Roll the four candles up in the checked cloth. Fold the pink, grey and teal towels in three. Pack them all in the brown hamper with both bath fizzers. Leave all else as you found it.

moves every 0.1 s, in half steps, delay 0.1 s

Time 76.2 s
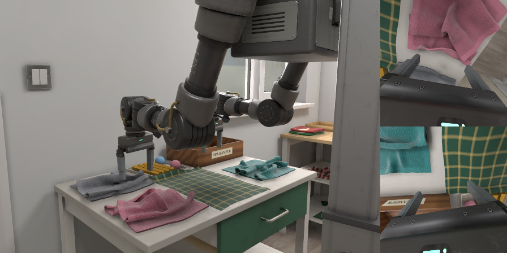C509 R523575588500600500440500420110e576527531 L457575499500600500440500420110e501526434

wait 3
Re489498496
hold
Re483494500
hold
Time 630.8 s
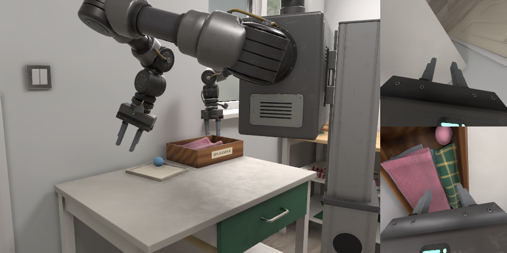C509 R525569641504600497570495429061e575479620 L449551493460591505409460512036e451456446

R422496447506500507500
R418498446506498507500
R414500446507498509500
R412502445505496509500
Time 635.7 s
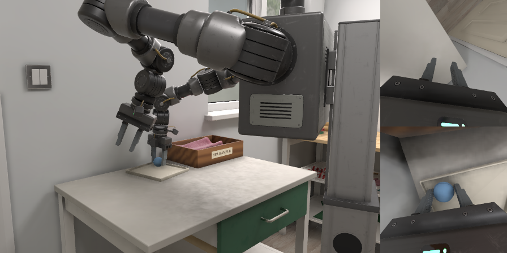C509 R463595605493600506579509439053e522499589 L449551493460591505409460512036e452456446

R500500500500500500497
R500500500500500500497
R500500500500500500497
hold
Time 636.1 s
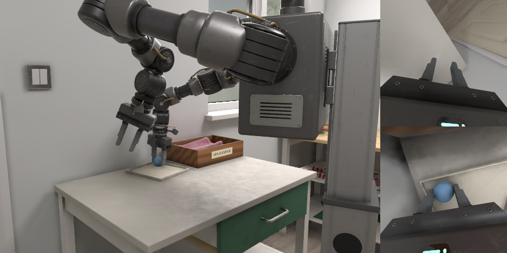C509 R463595605493600506579509439048e522499589 L449551493460591505409460512036e452456446

R500500500500500500497
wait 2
R503488499
R503474499
R505458498500502500500
R509448495e513456520
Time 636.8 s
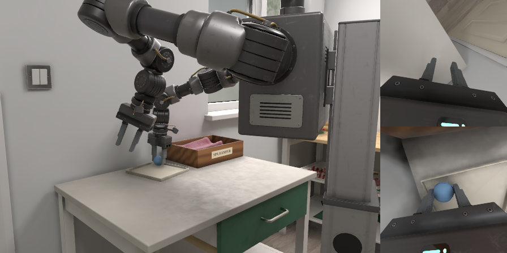C509 R463593605493600506579509439047e523498590 L449551493460592505409460512036e452456446

R510442496
R514442497498500499500
R525440503498502499500
R535440514499504497500
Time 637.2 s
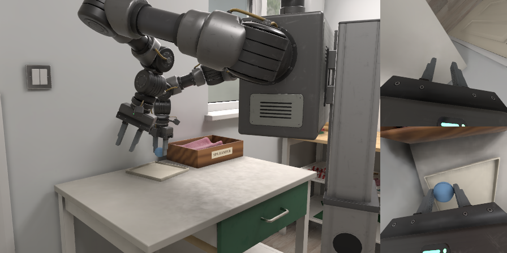C509 R465582604493600506578509438047e526489595 L449551493460592505409460512036e451456446

R547446523499504497500
R555456531497504497500
R561472535497506497500
R563486541497506497500
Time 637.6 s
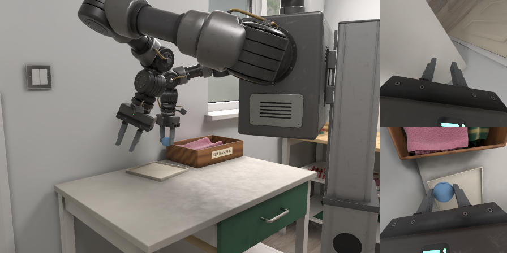C509 R474571608494600505577507436047e535482603 L449551493460592505409460512036e451456446

R569494547497506497500
R571494554496506499500
R577494559499506497500e569490537
R580496563499506497500e567490531
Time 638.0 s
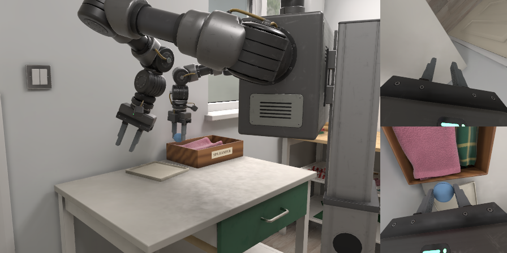C509 R488569618496600503574505433047e548480611 L449551493460592505409460512036e451456446

R582496565497506497500e568494530
R581496567497506497500e567496527
R579498566e559494519
R580500564499502497500
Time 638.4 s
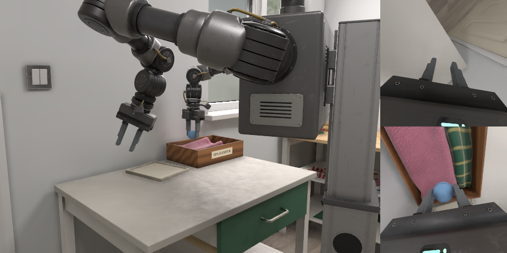C509 R504568632498600502571502430047e561479617 L449551493460592505409460512036e451456446

R578500564
R576498567
R578502568
R579502571499500497500
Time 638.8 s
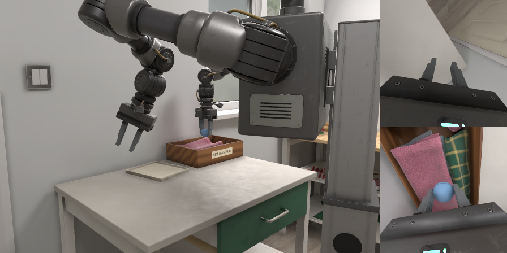C509 R520568645499600501570501429047e573479620 L449551493460591505409460512036e452456446

R576504567
R570504563
R561506553
R549508544
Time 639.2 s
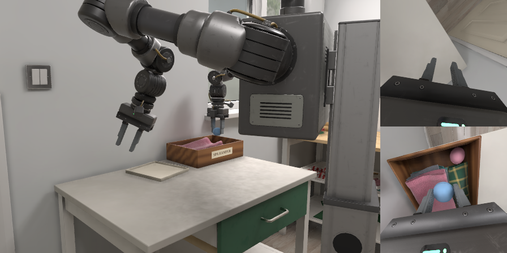C509 R536569659500600500570500429047e580480621 L449551493460591505409460512036e451456446

R538518535499500497500
R528528526
R516534515499500497500
R509534506499500497500
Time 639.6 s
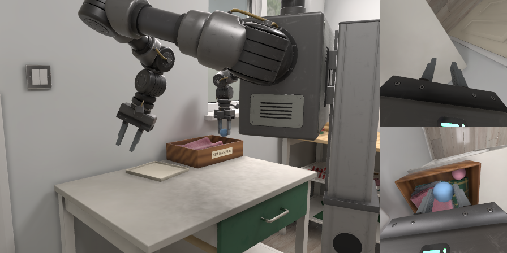C509 R544572667501600499571499429047e579483621 L449551493460591505409460512036e452456446

R502534501499500497500
R501534498
R500532500498500499500
R500532500
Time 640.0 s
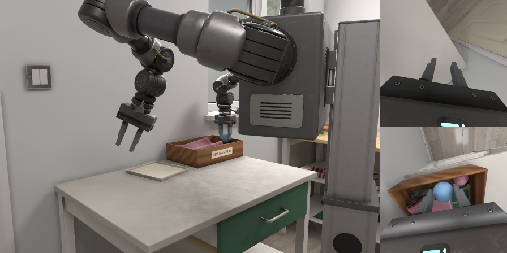C509 R546580667503600498570497429047e576488620 L449551493460591505409460512036e452456446

R500526500
R500518500
R500508500
hold
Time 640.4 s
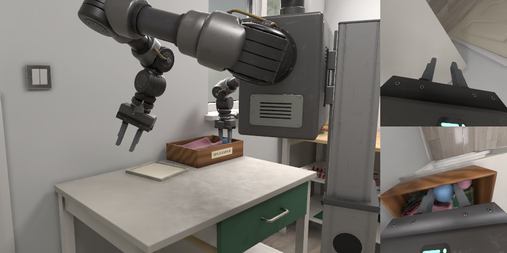C509 R546586668503600497570496429047e573492620 L449551493460591505409460512036e452456446

hold
hold
R500502500
R500508500
R499510497
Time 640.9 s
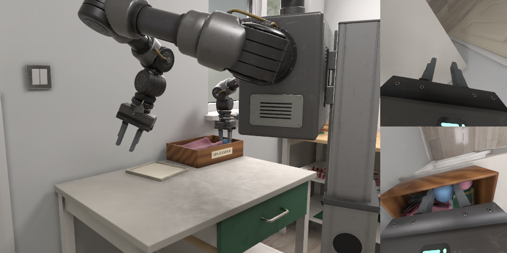C509 R546586668503600497570496429047e573492620 L449551493460591505409460512036e452456446

R499510497
R500510500
R500512500
R501512498
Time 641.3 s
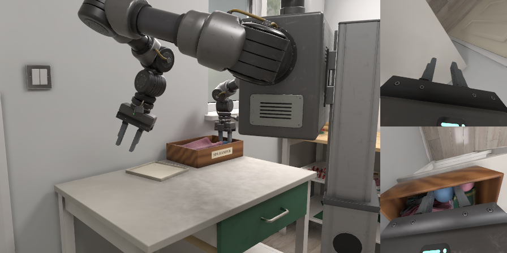C509 R546589668503600497570496429047e572494619 L449551493460591505409460512036e452456446

R501510498
R501510498
R503510499
R504510495
